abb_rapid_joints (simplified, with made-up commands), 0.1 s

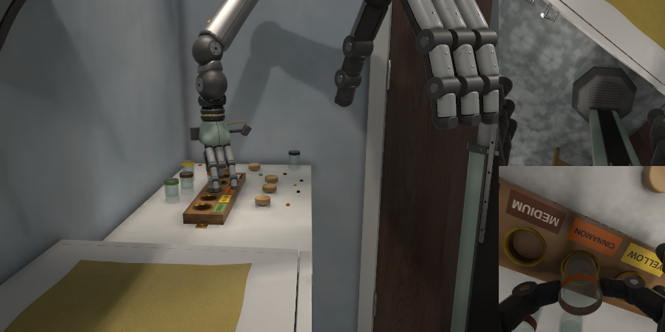R joints 64 76 -113 94 -42 -8 19, 349 -499 58, 0 2 -100, 6 100 2, 29, tips 0 -26 128, 23 77 145, 0 21 130, -23 78 145. L joints 107 47 -114 124 -75 4 -105, 433 219 321, 0 0 -100, 0 -100 0, 126, tips 0 76 145, 23 -74 147, 0 -74 147, -23 -74 147. Torso joints 885. Base. Camera 711 522 360, -40 -88 -25, -91 41 -2
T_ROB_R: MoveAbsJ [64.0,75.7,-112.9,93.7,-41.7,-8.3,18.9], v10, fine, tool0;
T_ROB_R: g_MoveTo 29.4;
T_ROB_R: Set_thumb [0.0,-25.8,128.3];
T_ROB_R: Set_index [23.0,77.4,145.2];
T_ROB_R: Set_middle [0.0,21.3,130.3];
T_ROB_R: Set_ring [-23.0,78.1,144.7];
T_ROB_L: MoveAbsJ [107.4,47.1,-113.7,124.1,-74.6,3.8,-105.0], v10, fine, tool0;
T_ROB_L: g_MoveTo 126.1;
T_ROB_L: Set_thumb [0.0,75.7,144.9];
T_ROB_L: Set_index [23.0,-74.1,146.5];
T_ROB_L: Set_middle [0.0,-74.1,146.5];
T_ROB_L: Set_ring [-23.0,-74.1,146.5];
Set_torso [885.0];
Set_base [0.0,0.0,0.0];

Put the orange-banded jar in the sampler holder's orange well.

T_ROB_R: MoveAbsJ [63.0,74.7,-113.0,92.5,-40.5,-8.1,18.8], v60, fine, tool0;
T_ROB_R: g_MoveTo 14.8;
T_ROB_R: Set_thumb [0.0,-18.5,125.3];
T_ROB_R: Set_index [23.0,78.2,144.7];
T_ROB_R: Set_middle [0.0,9.2,125.5];
T_ROB_R: Set_ring [-23.0,78.9,144.5];
Set_base [0.1,0.0,0.0];
